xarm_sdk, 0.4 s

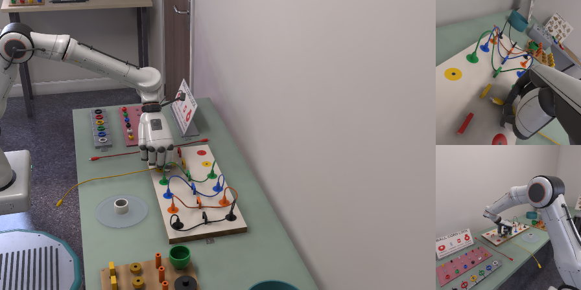R 632 -179 25, 0 0 -100, -1 -100 0, 0, tips 25 57 155, 27 74 157, 9 64 89, -14 61 79, -31 59 72. Base. Camera 387 -1562 1002, 25 81 -53, 96 -27 4
arm.set_servo_cartesian([632.4, -179.5, 24.8, 180.0, 0.0, -0.4])
arm.set_gripper_position(0)
arm.move_thumb(25.1, 56.9, 154.7)
arm.move_index(27.1, 73.7, 156.8)
arm.move_middle(9.5, 64.3, 88.8)
arm.move_ring(-14.2, 60.9, 79.3)
arm.move_little(-31.2, 59.2, 72.3)
base.move(0.0, 0.0, 0.0)

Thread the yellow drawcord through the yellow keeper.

arm.move_thumb(25.5, 66.6, 150.0)
arm.move_index(28.4, 64.8, 152.0)
arm.move_middle(9.5, 64.1, 89.2)
arm.move_ring(-14.3, 61.0, 79.1)
arm.move_little(-30.3, 58.5, 72.5)
base.move(0.1, -0.2, 0.0)
